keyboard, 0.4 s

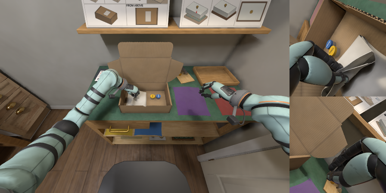R 264 337 283, -22 86 45, -37 -50 78, 1, tips 12 33 104, 18 46 105, 3 47 105. L -64 482 384, 4 98 21, -100 4 -1, 0, tips 12 -34 106, 17 -44 106, 5 -43 107. Base. Head 0 43. Camera 537, 0 79 62, 100 0 0

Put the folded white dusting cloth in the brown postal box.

R> x1 L> a12 f20 j4
